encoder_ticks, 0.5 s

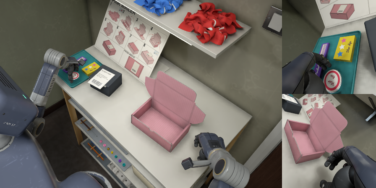R joints 81 73 -67 99 98 -71 -27, 477 -313 156, 15 14 -98, 76 62 20, 32, tips 15 23 124, 24 70 126, 6 70 125, -10 40 67, -22 39 59. L joints 43 29 -23 103 0 -94 18, 489 409 31, 1 0 -100, -79 -61 -1, 70, tips 15 -5 125, 24 -89 126, 6 -90 125, -10 -40 66, -21 -39 59. Torso joints 463. Base. Camera 14 -400 925, 52 40 -76, 65 -76 4
2969,2873,1289,3169,3162,1235,1737,32,15,23,124,24,70,126,6,70,125,-10,40,67,-22,39,59,2533,2382,1792,3216,2048,978,2256,70,15,-5,125,24,-89,126,6,-90,125,-10,-40,66,-21,-39,59,463,0,0,2048

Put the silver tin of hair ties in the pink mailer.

2969,2873,1289,3169,3162,1235,1737,32,15,23,124,24,70,126,7,69,125,-10,40,67,-22,39,59,2536,2363,1791,3210,2042,1003,2253,70,15,-5,125,24,-89,126,6,-90,125,-10,-40,66,-21,-39,59,463,0,0,2048
